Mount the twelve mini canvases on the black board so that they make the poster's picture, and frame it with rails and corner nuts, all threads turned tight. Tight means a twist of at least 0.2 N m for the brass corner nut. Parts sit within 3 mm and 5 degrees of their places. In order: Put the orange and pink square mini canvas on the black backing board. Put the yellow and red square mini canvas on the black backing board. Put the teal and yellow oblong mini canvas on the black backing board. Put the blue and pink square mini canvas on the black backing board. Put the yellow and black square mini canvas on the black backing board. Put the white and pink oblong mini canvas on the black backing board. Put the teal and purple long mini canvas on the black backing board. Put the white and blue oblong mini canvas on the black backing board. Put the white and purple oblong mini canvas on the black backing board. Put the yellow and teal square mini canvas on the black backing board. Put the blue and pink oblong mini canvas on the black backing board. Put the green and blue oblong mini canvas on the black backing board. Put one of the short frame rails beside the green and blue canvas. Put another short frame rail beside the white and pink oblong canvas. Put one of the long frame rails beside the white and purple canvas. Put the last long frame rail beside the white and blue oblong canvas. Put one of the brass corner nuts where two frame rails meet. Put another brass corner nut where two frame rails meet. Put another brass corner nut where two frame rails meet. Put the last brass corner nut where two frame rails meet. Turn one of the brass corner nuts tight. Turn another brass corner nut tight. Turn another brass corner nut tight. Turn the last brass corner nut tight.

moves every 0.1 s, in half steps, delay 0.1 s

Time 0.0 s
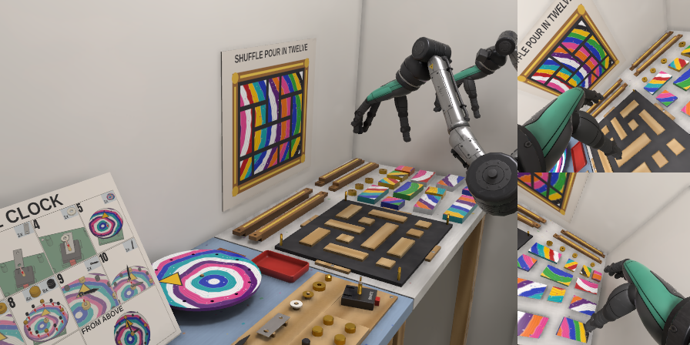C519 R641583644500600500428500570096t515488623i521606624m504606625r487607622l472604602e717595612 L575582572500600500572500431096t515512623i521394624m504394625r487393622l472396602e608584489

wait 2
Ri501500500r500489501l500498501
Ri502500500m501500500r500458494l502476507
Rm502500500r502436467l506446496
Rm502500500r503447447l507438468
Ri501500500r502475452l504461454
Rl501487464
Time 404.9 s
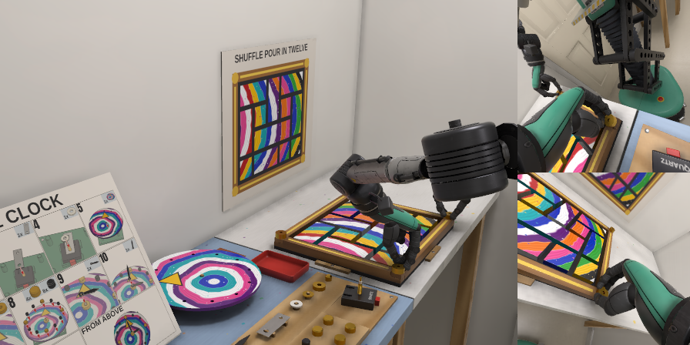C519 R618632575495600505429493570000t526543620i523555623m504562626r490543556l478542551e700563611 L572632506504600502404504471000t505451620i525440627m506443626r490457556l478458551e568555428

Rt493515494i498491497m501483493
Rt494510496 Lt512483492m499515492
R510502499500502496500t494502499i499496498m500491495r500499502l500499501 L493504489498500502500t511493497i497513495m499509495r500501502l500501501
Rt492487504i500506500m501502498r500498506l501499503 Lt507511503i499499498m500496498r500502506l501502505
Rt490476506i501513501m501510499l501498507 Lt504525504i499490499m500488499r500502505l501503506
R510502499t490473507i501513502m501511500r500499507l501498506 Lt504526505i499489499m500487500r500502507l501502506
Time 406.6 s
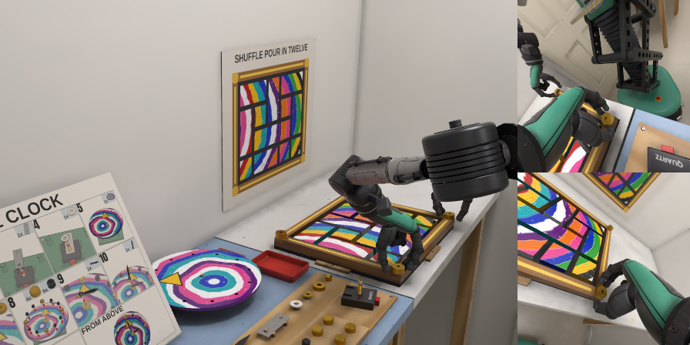C519 R619632576497600505429494570034t514522625i524571625m506571625r490541566l478539560e701563611 L571633505503600501404503471033t515477624i524429625m506429625r490460566l478461560e568555428

R502496500500412498500 L500498500498492502500
R504496502498394498500 L502498500498460502500
R504498502498396500500e562454497 L504498498498426500500
R502498500498410502500 L502498496500402500500
R500496500498428502500 L500500496500390502500
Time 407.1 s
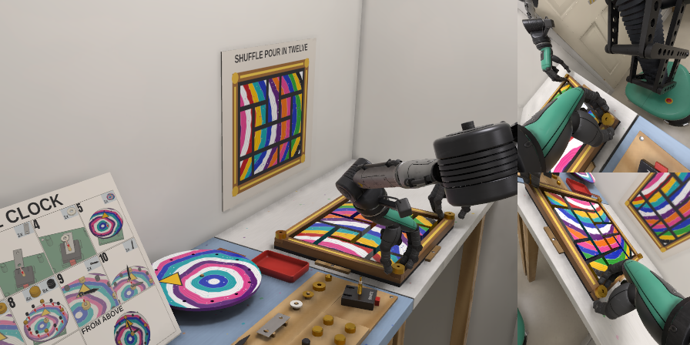C519 R620632576498600503400498497034t515522625i524571625m506571625r490541566l478539560e716552611 L571633505502600500426501433033t515477624i524429625m506429625r490460566l478461560e572553418

R498498502498452502500 L502500498502398502500e536478429
L502498500502420500500
R500500502500494502500 L502496502502450500500
L502498500502478500500
L502498500502494500500
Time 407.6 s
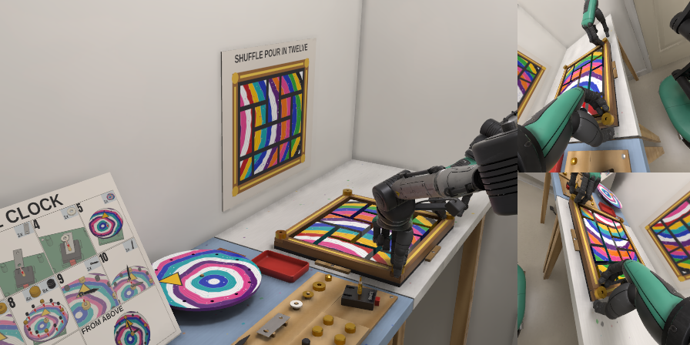C519 R620632576496600502403497475034t515522625i524571625m506571625r490541566l478539560e716550611 L571633505501600501477501403033t515477624i524429625m506429625r490460566l478461560e578550406

hold
Rt500501500 L500500500m500501500
Rt500506500i500496500m500495500 L500502500500502500500t500495500i500504500m500505500
R500500500500502500500 L500502500500504500500
Rt500506500i500496500m500495500 L500502500500504500500t500495500m500505500
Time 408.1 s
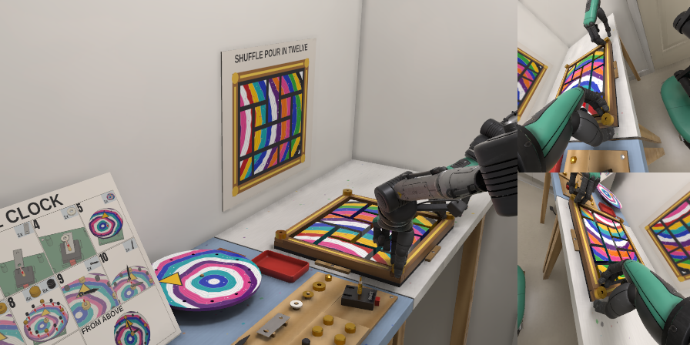C519 R620632576496600502403497476027t515526625i524568625m506568625r490541566l478539560e716550611 L571633505501600502476502403027t515474624i524432625m506433625r490460566l478461560e578550406

R500500500500502500500t500506500i500496500m500495500 L500502500t500495500i500504500m500505500
Rt500505500i500496500m500495500 L500502500500502500500t500496500i500504500m500505500
Rt500500499i500496500m500498500 Lt500496500m500502500
Ri500496500m500500499 Lt500501500i500504501m500500499
Rt501505499i499500500m500498499 Li499504500
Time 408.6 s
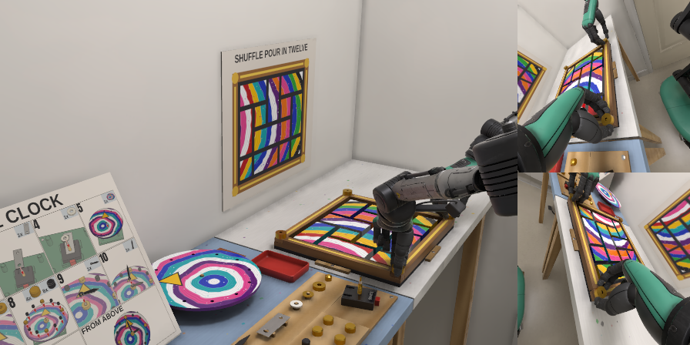C519 R620632576496600502403497477021t515528625i524564625m506565626r490541566l478539560e716550611 L571633505501600502474502403020t515471625i524436625m506436626r490460566l478461560e578550407

Rt502517496i499495498m500492497r500500498l501500498 Lt500491497i499502499m500505498r500500499l501500499
Rt503525493i498492497m499488496r500500497 Lt502479494i498507497m500510497r500500497l501500497
R500500500500514500500i499490497l501500497 L500500498500514500500t503470488i498513495m499515494
R500500498500534500500r500500497l501500497 L500500500500534500500t503471488i498514495m499515494r500500497
R498500498500536500500t503523492r500500497 L500500502500536500500t502472489r500500497l501499497
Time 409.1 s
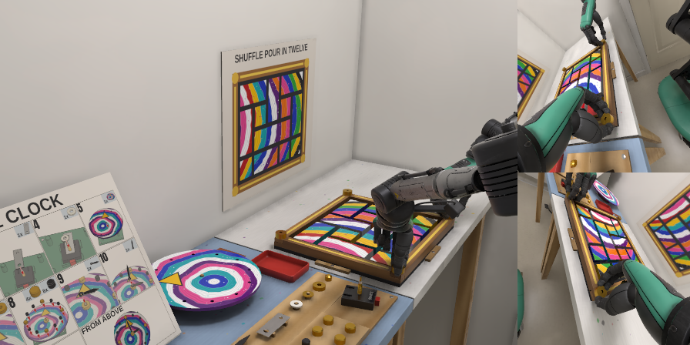C519 R620632576496600502401497487017t513531624i524563625m506564625r490540563l479539557e717551611 L571633504501600502464502407016t517468624i524437625m505437625r490460563l479461557e577551408

R498500500t505526490i498489496m500487494l500500498 L500498502500520500500t501473489
R498500500500506500500t507529489i498488496m500485494r500500497l500500498 Lr500500497
Rt508530487m500485493l500500498 Lt499472488r500500497l500500498
Rr500501497l500501498
Rr500501497l500501498 Lt498472489r500499497l500500498
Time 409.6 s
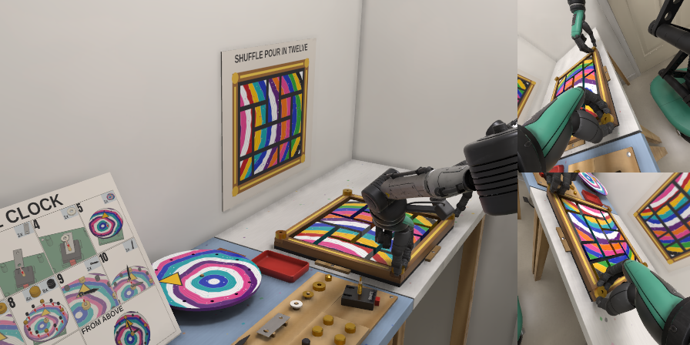C519 R620632576496600503400497496016t512532624i525562625m506563625r490540559l479540554e716552611 L571633505501600502456502410016t518468624i524437625m505438625r490460559l479460553e576551410

R500500500500512500500 L500500500500514500500
R498500498500534500500e488506503 L500498500500534500500
R498500498500536500500t509530488i497487495r500501499l500501499 L500498502500536500500t497473489r500499499l500499499
R498498500500520502500 L500498502500520498500
Rt512530488i497489496m499484493l500501499
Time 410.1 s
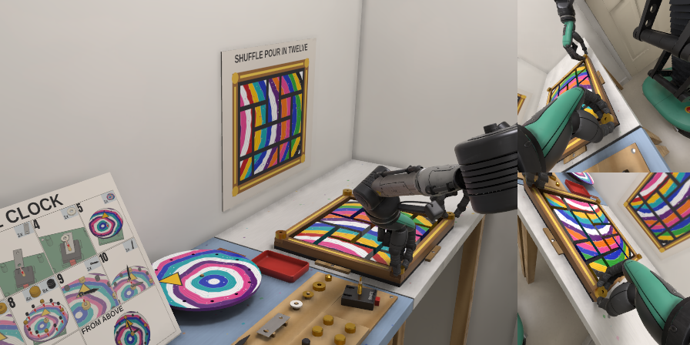C519 R620632576496600503401496515016t511531624i524561624m507564625r490542557l478541552e715553611 L571633505502600501440502420015t520468624i524437625m505439625r490459557l479459552e574552413

R498500502500502500500r500501499 L500498500500502500500t493473488r499499499l500499499
hold
Rt504529488m498483493
R500498504500514500500 L500498500500514500500
R500498504500534500500 L500498500500534500500t492473488r500499500
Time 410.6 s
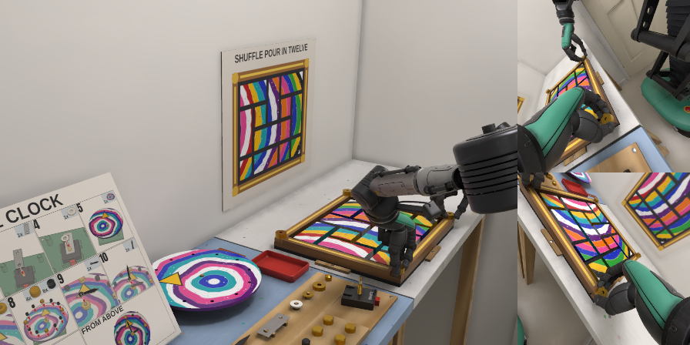C519 R620632575496600503402496518014t517533624i524560624m505564626r490543556l478542551e714554611 L571633505502600501438502422015t520468624i524436625m505439625r490458556l478458551e574553414

R500498504502536500500 L500498502500538500500
R500498504502522500500 Lt490474489
hold
Rt506529488i498492497m500481491 L500498500500502500500t488474489m501514493
hold
hold
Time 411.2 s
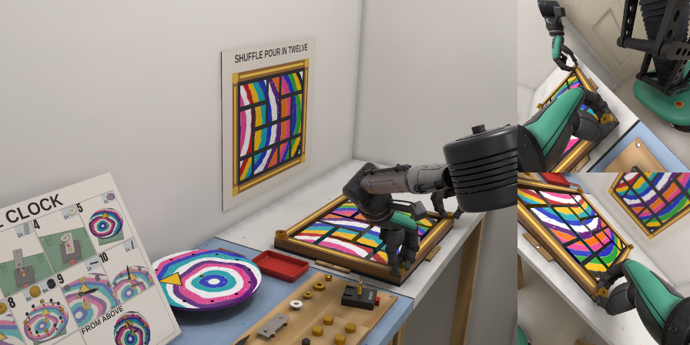C519 R619632575496600504406495534015t514533624i523559624m506565626r490543556l478542551e711556611 L571633505502600502426503433015t520467624i524437625m505438625r490457556l478458551e572554417

R502500506500514500500 L498498502500514500500t487474489i498512496e493494513
R500500506500534500500 L498498502500534500500
R500500506500538500500 L498498502498538500500
L502500500498522500500t498476490i497514495
Lt509486495i497515494m500513493
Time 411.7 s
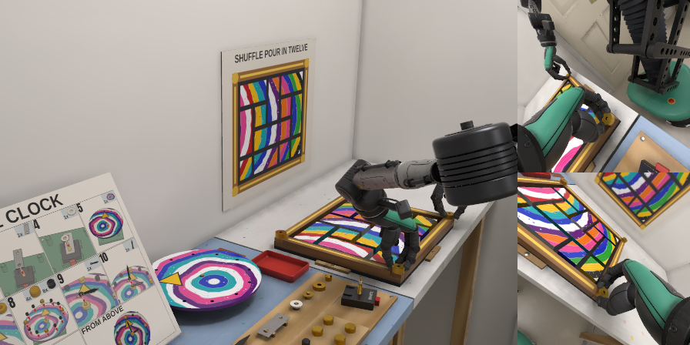C519 R619632575496600503414494550015t512532624i523558624m506566626r490543556l478542551e707558611 L571633506503600501414503449000t503449616i525438625m506441624r490457556l478458551e570554423

R504500506502504498500 Lt514493498i497512496m500510495
L496500494
Lt513491497i497513496m499512495
Lt513491497
R504500506500516498500 Li497515495m499513495
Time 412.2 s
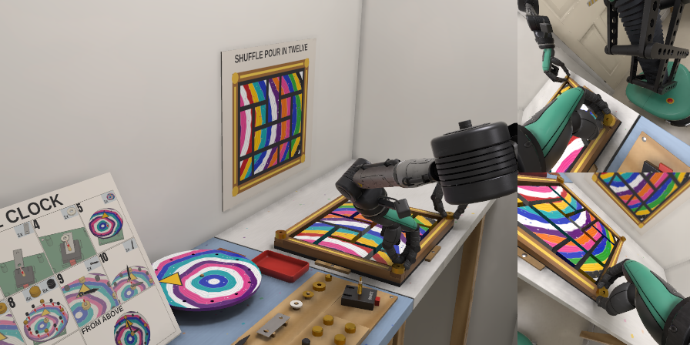C519 R619632575496600504414494551015t512532624i523559624m506566626r490543556l478542551e707559611 L571633506502600501414503449000t504449616i524439625m506442624r490457556l478458551e570554423

R502500506500536498500t510529488i499493498m499479490e466512499 Lt513490497m500513494
R502500506502538498500 Li497515495m500514494
R503500508502522498500 Lt513489496
Rt498521491m498478489
R512502505t494514494i499491497m498485494
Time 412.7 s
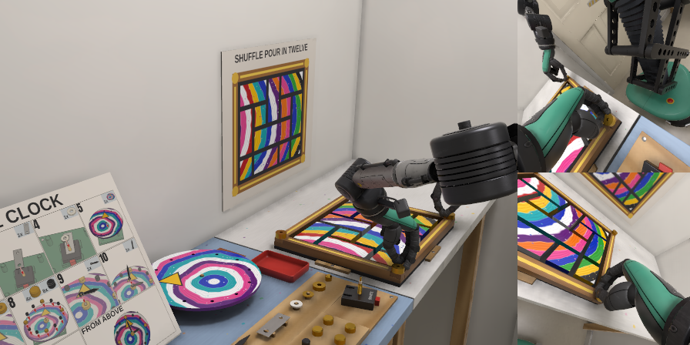C519 R618631575496600504425494566000t526549619i523558624m508561625r490543556l478542551e701561611 L571633506503600501414503449000t505448617i525439626m507442625r490457556l478458551e570554422

Rt496512494 Lt511489495i496516494
Rt495508496i499493497m497488495r500500501l500500501 Lt510493497i497513495m499511494r500500501l500500501
Rt493493501i499501499m499497497r500499504l500500503 Lt509508503i498503498m499501498r500501504
Rt490478505i500510501m499506499r500498508l501498506 Lt504523506i500494500m500491500r500502508l501502505
R512502503500502498500t490474506i501512502m500509500r500499505l501498507 Lt506528507i500491500m500488500l501502507
